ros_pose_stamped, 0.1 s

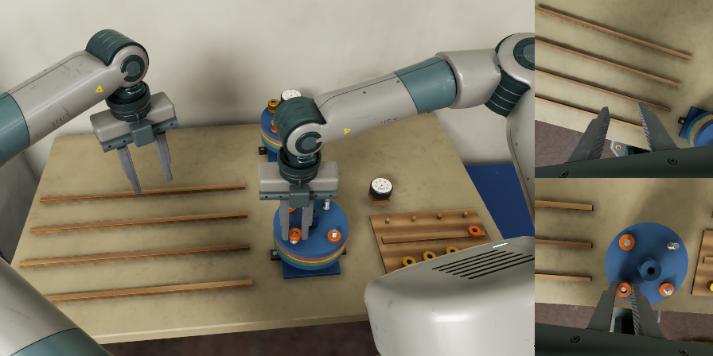R 476 42 986, 0 0 -100, -15 -99 0, 25. L 586 297 1062, 0 0 -100, 36 -93 0, 50. Camera -33 176 1688, 68 -11 -73, -17 -99 -1
right_pose: {position: {x: 0.4757, y: 0.0425, z: 0.9862}, orientation: {x: 0.997, y: -0.075, z: -0.001, w: 0.001}}
right_gripper: {position: 0.0249}
left_pose: {position: {x: 0.5856, y: 0.2970, z: 1.0623}, orientation: {x: 0.983, y: 0.181, z: -0.001, w: 0.001}}
left_gripper: {position: 0.0497}

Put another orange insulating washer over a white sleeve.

right_pose: {position: {x: 0.4760, y: 0.0423, z: 0.9793}, orientation: {x: 0.997, y: -0.075, z: -0.001, w: 0.001}}
right_gripper: {position: 0.0171}
left_pose: {position: {x: 0.5855, y: 0.2970, z: 1.0624}, orientation: {x: 0.983, y: 0.181, z: -0.001, w: 0.001}}
left_gripper: {position: 0.0502}
